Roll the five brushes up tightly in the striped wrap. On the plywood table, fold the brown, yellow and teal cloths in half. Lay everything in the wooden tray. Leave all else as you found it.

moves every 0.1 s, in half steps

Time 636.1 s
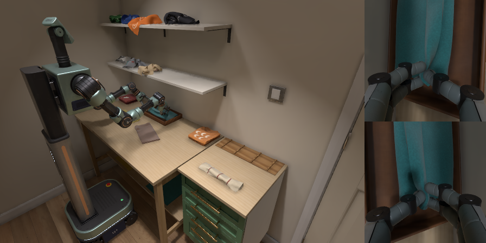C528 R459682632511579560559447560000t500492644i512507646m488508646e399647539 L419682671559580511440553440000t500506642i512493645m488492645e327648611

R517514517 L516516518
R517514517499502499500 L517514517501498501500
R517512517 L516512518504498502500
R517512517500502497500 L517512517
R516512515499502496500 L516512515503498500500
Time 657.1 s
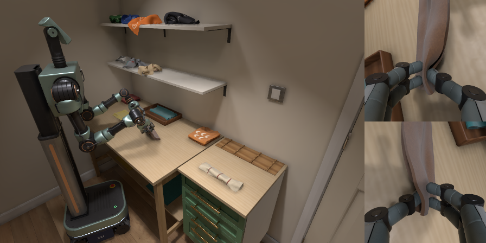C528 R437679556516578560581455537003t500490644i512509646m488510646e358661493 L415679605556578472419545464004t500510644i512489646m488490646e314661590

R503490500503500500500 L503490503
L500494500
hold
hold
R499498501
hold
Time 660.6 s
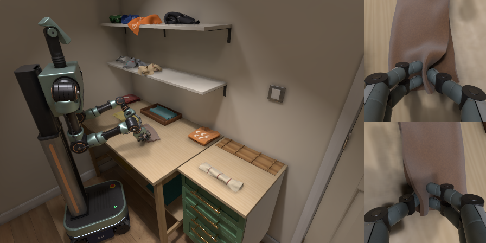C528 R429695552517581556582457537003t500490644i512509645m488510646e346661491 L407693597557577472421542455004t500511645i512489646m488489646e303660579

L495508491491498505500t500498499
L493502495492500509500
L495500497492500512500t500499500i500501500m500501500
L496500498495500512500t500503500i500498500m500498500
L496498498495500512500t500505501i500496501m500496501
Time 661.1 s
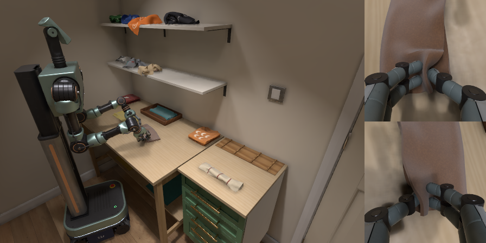C528 R429695552517581556582457537003t500490644i512509645m488510646e346661491 L406695596552579467419533452006t500511645i512489646m488489646e305661581

L496498498495500510500t500506500i500495500m500495500
L496498498495502510500t500506500i500495500m500494500
L496498498495502510500t500504500i500496500m500496500
L496498498495500507500t500504500i500495500m500496500
L495498497495500507500t500504500i500495500m500496500
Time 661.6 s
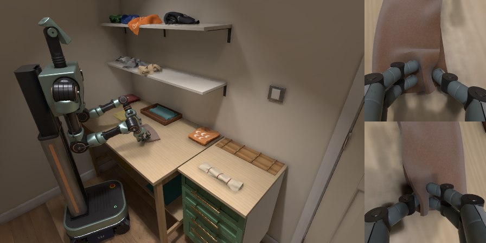C528 R429695552517581556582457537003t500490644i512509645m488510646e346661491 L405695595543582462416522451020t500519645i512482646m488482647e308661584

L495498497495500507500t500504500i500495500m500496500
L496498498497500505500t500504500i500496500m500496500
L496498498498500504500t500504500i500496500m500496500
L495498497498500504500t500504500i500496500m500496500
L493498495t500504500i500496500m500496500
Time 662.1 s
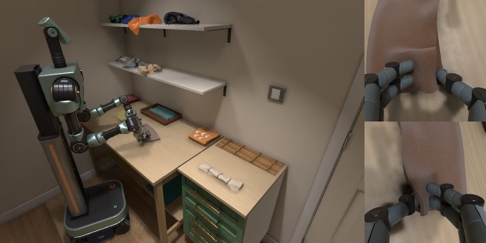C528 R429695552517581556582457537003t500490644i512509645m488510646e346661491 L404695595539583460415517451031t500525645i512476646m488476647e310661585

L495498497t500504500i500496500m500496500
L495500497502500496500t500504500i500496500m500496500
L493502495505500493500
L493502495505500490500
L496502496506500486500
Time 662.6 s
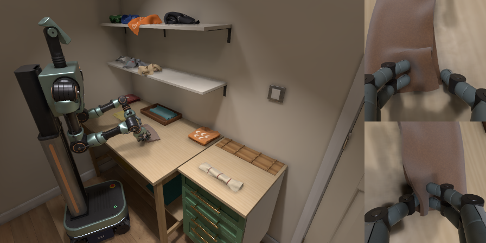C528 R429695552517581556582457537003t500490644i512509645m488510646e346661491 L402695594543582462415521451042t500530645i512471646m488471647e307661583

L499502499506500489500
L497500500505500493500
hold
hold
hold
L500502500501500499500
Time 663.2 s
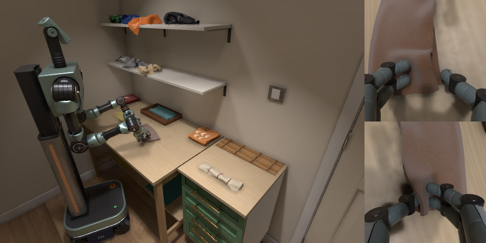C528 R429695552517581556582457537003t500490644i512509645m488510646e346661491 L402695594547581464417527452042t500530645i512471646m488471647e304660580

L500500500503500495500t500502500i500499500m500499500
L497498500506500489500
L497496500508500488500t500504501i500497500m500497500
L497496500508500491500
L500496500505500493500t500506501i500496500m500496500
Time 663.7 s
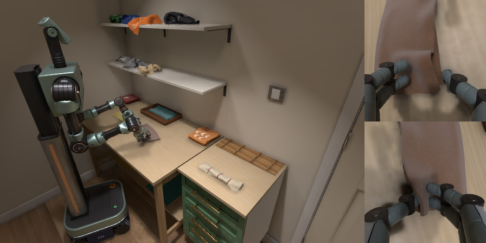C528 R429695552517581556582457537003t500490644i512509645m488510646e346661491 L402694594553578468419535453046t500532645i512469646m488469647e301660577

L501500501499500501500
L504502502495500510500t500505500
L504504502494500514500
L503504503492500515500
L503504503492500512500
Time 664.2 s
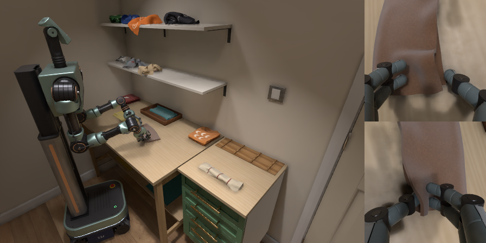C528 R429695552517581556582457537003t500490644i512509645m488510646e346661491 L403694594548580465417529452052t500535645i512466646m488466647e305661581

L501504501494500511500t500499500i500502500m500502500
L501504501t500497500m500503500
L503502503500500500500t500493499i500505499m500505499
L503500503502500496500t500490498i500507499m500507499
L504500502503500495500t500490498i500507499m500507499
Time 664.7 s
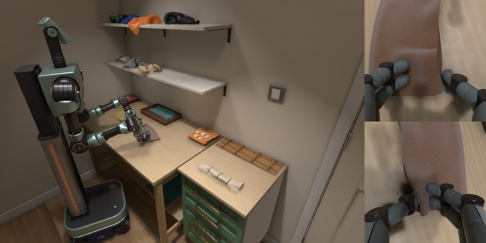C528 R429694552517581556582457537003t500490644i512509645m488510646e346661491 L404695595543582462416522451046t500532645i512469646m488469646e308661584

L503498500503500495500t500492499i500506500m500507499
L501498501503500495500t500494499i500505499m500506499
L501498501503500495500t500495500i500505500m500506500
L501498501503500495500t500498500i500503500m500503500
L501498501503500495500t500501501i500501501m500501501
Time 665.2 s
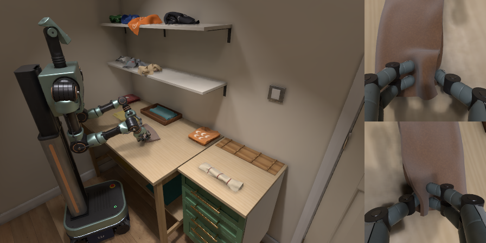C528 R429694552517581556582457537003t500490644i512509645m488510646e346661491 L405695596548581465417528452026t500521643i512478645m488478646e306661583

L501500501503500495500t500501501i500501500m500501500
L501500499503500495500t500500501i500501500
L501498499505500493500
L501498501505500493500i500501500m500501500
L501498501503500492500t500499500i500501500m500502500
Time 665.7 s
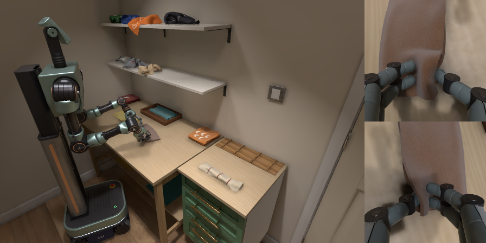C528 R429695552517581556582457537003t500490644i512509645m488510646e346661491 L406695596552579467419534453025t500521644i512479646m488479646e305661581

L501500501505500490500t500499500i500502500
L500500500506500492500
L500500500506500492500t500498500i500502500m500502500
L501500501506500489500t500498500i500502500m500502500
L500502500506500489500t500498500i500502500m500502500
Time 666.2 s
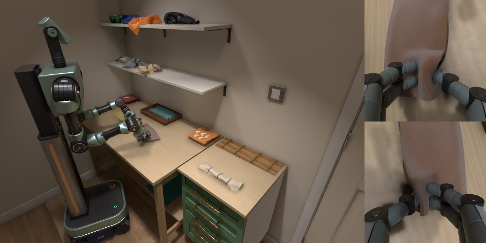C528 R429695552517581556582457537003t500490644i512509645m488510646e346661491 L407695597559576471422544455020t500519644i512481645m488482646e301660579

L500502500506500489500t500498500i500503500m500502500
L500500500505500490500t500497500i500503500m500503500
L500500500503500495500t500497499i500503499m500504499
Lt500496499i500504499m500504499
Lt500499500i500502500m500502500
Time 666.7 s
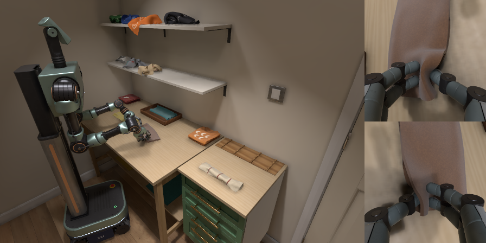C528 R429695552517581556582457537003t500490644i512509645m488510646e346661491 L407696597563573474425550457013t500515644i512485645m488485645e299660577

Lt500501501i500500501
Lt500501501
Lt500499500i500501500m500502500
L499500499t500495499i500504499m500505499
L499502499t500493498i500506498m500506498
Lm500506498
Lt500495498i500504499m500506498
hold
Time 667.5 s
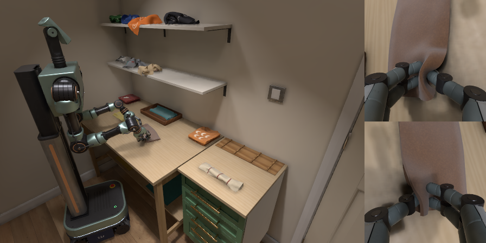C528 R429695552517581556582457537003t500490644i512509645m488510646e346661491 L407696597563573474425550457004t500510643i512490645m488487646e299660577

Li500503500
Lt500496499
R500494500 L499494501500502500500m500506498
R500490500 L501488501499504501500
R503484503501500499500 L505478503498510504500t500495498i500503499m500507498
R505476503503500497500 L508470506497514505500
R508472503504498496500 L509466508497512505500
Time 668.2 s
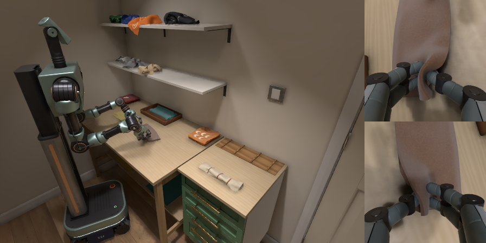C528 R430691553518581557582456537003t500490644i512509645m488510646e347661492 L408692597560574469421547461002t500510643i512491645m488489645e302661582

R508472503 L509466508498508504500
R508472503504500499500 L511468506i500503499
R512472505 L512468508
R514472504503498500500 L512470511
R514472506 L515470514
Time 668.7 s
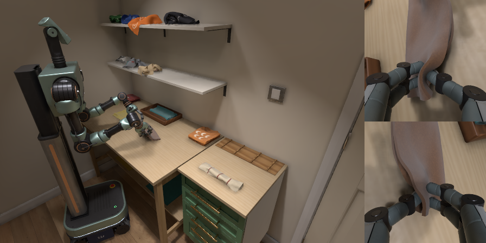C528 R434684554518579559581454536002t500490644i512509646m488510646e352661492 L412684600557575466419546464002t500510643i512491645m488490645e309661587

R515472508501498501500 L516472512501500501500
R515474508503498503500 L516474512
R511480503 L511482509
R506486500 L505488506
R501492501 L500492503
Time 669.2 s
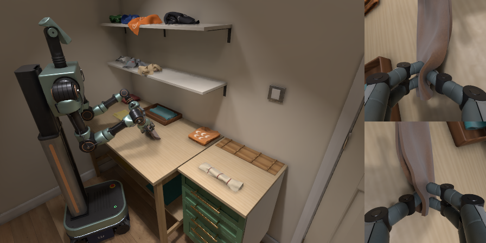C528 R437679556516578560581455537003t500490644i512509646m488510646e358661493 L416679603556576467418545464002t500510643i512491645m488490645e314661591

L499496501501498499500
hold
R499498499 L499498499500500500500
L499498499
hold
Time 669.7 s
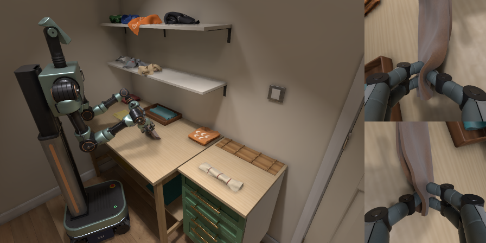C528 R437678556516578560581455537003t500490644i512509646m488510646e359661493 L416678603557576468419545463002t500510643i512491645m488490645e314661591

hold
hold
R500492500 L501492499
R503486500501500499500 L504486502501500499500
R507474505 L510474505
R510464505503500497500 L512464505500500497500
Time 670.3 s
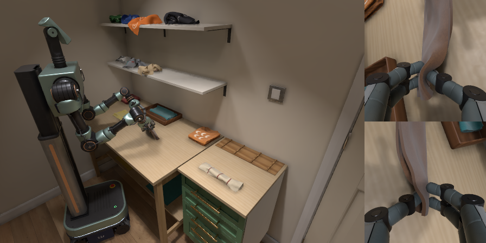C528 R438675556517577561581454536003t500490644i512509646m488510646e360661494 L417675604557576468419546464002t500510643i512491645m488490645e316661592

R510458505 L512458505502500496500
R505458503503498497500 L507458505502500496500
R503456503503498497500 L504456502502500496500
R501456501503498497500 L503454503502500496500
R501456501504498496500 L501456501502500496500
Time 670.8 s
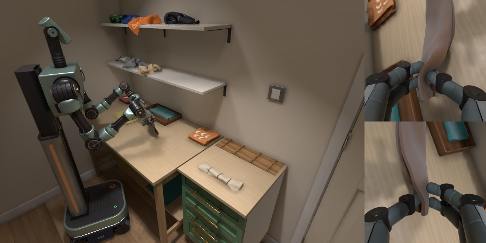C528 R440663558518575564579451536002t500490644i512509646m488510646e366660496 L419663605560574469421550464002t500510643i512491645m488490645e322660594

R499458501504500496500 L499458501502500496500
R499466501503500497500 L499466499
R497478500 L497480500501500499500
R499490499 L497490500
hold
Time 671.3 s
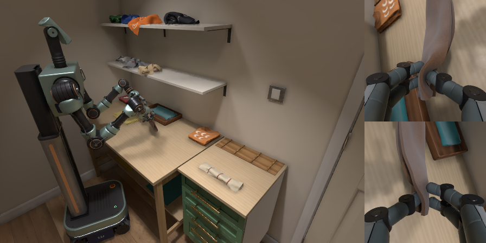C528 R441657558519574565578449535002t500490644i512509646m488510646e368659496 L419657605561573470422551465002t500510643i512491645m488490645e324659594

hold
hold
B500500501
B501499509
B502498523
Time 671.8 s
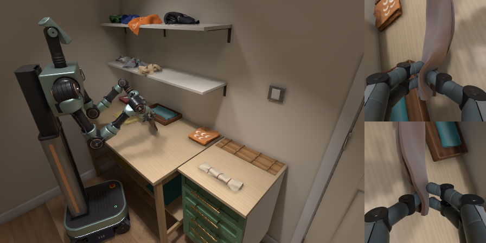C528 R440657559518574565578449536002t500490644i512509646m488510646e369659497 L419657606562573470422551464002t500510643i512491645m488490645e324659594

L500498500 B504497540
B505497553
B506496562
Li500503499 B506495567
B506495567
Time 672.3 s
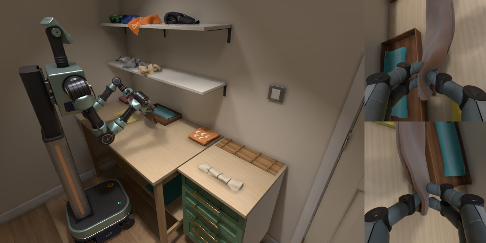C528 R435657586503574567568449553002t500490644i512509645m488510646e378659508 L403657627567573485432551447002t500509643i512492645m488490645e315659595

L497498497 B505496561
B504497552
B503498538
B502499522
hold
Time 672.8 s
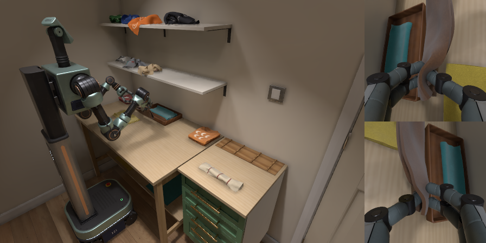C528 R427657603494574567559449562002t500490644i512509645m488509646e383659519 L390657639568573495441551438002t500509643i512492645m488490645e306659593

hold
hold
hold
hold
R501498501 L501498501
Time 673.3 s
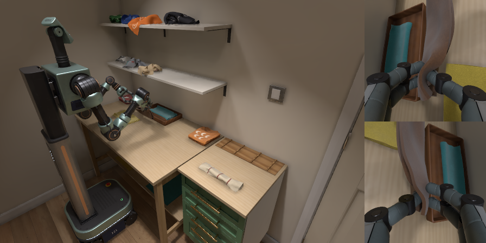C528 R428657603494574567560449562002t500490644i512509645m488509646e383659519 L391657639568573495440551438002t500509643i512492645m488490645e306659593

R503498503501500499500 L503498503501500499500
R507498507503502495500 L507498507506500498500
R511498512505502493500 L511500512507500496500
R515498516506502492500 L517500517509500495500
R520498520508502491500 L521502521510498494500
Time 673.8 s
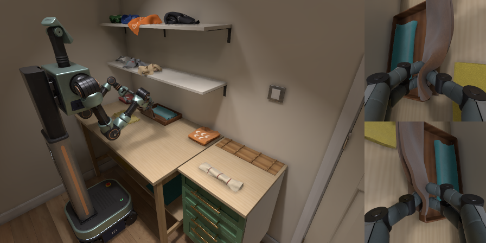C528 R430657606498572570558444559002t500490644i512509645m488509646e383659520 L393657642570571498442556441002t500509643i512492645m488490645e308659594

R521498521508502491500 L524502524510498494500
R521498521506504492500 L524502524509498495500
R523498523506504492500 L524502524510500494500
R523498523506502492500 L523502523509500495500
R523500523505502490500 L523504523509498495500
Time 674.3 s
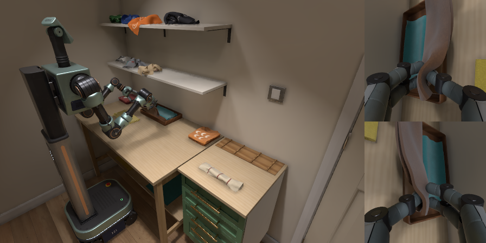C528 R438657613505567574554436554002t500490644i512509645m488509646e384658522 L401658649574567505446564446001t500509643i512492645m488490645e310658595

R521502521505502490500 L523506523509498495500
R520506522506502492500 L521508521509498495500
R521508521506502492500t500506498 L521508521507496493500
R521510521505502493500 L521510521507498493500
R521512521505502493500 L521512521507498496500
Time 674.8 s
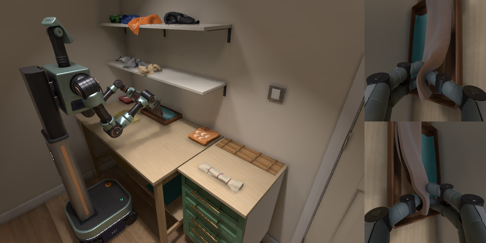C528 R444659619511563577551430551001t500491644i512509645m488510646e385657525 L407661655577563511449570449001t500509643i512492645m488490645e312657596

R521516521503502495500t500506498 L520516520506498498500
R519518518 L519518518t500496499
R516520515499502499500 L515522516501498501500
R515524514497504500500i500495499 L512524513500498503500
R512528513494504500500m500494498 L512526511500496503500t500496499i500504499m500506499
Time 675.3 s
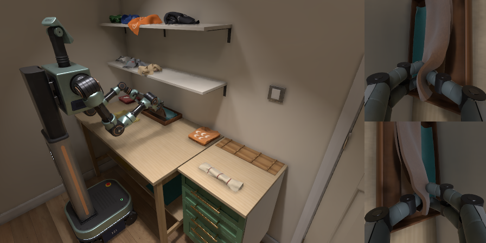C528 R449666624514564576550429550001t500491644i512509646m488510646e388656527 L413668661576563514450571450001t500509643i512491645m488490645e315656599

R512526513494504500500 L512526511500496506500m500506498
R513524515496502501500t500507497i500495498 L512524511500496506500t500495498
R516524515496502501500 L512522513500496506500t500494498m500506498
R516522515493504501500 L515522514498498507500i500504498
R516520518493504501500 L515520514498498507500
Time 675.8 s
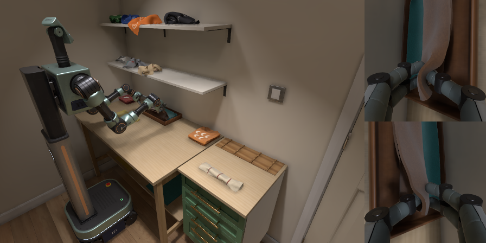C528 R454673629515568572552433552001t500491644i512508646m488510646e391654531 L417675665572568515447567448001t500509644i512492645m488490646e319654601

R517520519494504502500 L513518515498496507500i500505498m500507497
R517520517494502502500 L515518514497496505500
R517520517493502501500 L515518514498496504500
R517522517493504501500 L515520514500498506500
R516520518494504500500 L515518514501498507500
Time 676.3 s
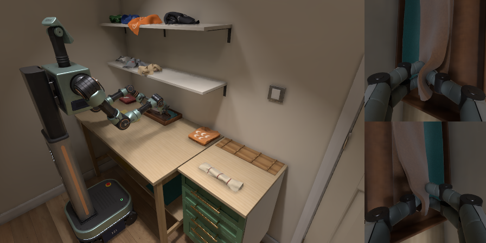C528 R459680634516573567555437555001t500491644i512508646m488510646e396650537 L421681669567572516445563445001t500509644i512492645m488490646e323651605

R516520518494504500500 L516518515501496507500
R517522517493504501500 L516518515500496506500
R519520518493504501500 L516516515500496506500
R519518518494502500500 L515516516498496507500
R517516519496502501500 L516514515498498507500
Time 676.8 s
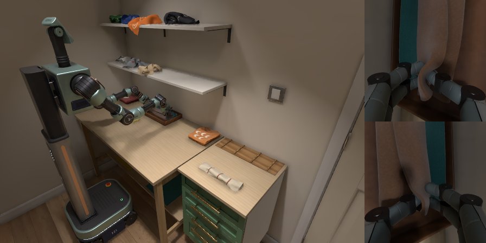C528 R464686639517576562557440557001t500491644i512508645m488510646e401645543 L425686673562576517443559443000t500509644i512492645m488490646e329647610

R516514515496502501500 L513510515
R513510512497502500500 L509506510500498503500
R507504507497502500500 L505504506
R503500503 L505500503
R500500500 L501500501
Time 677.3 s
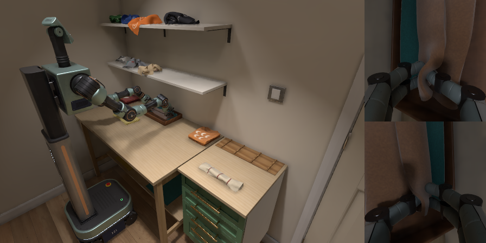C528 R467689642518578560558443558001t500491644i512508645m488510646e405640546 L428688676560578517442558442000t500509644i512492645m488490646e333643613

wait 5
L497498500
hold
hold
hold
R500500500 L499500499
R500502500 L499504499501500501500
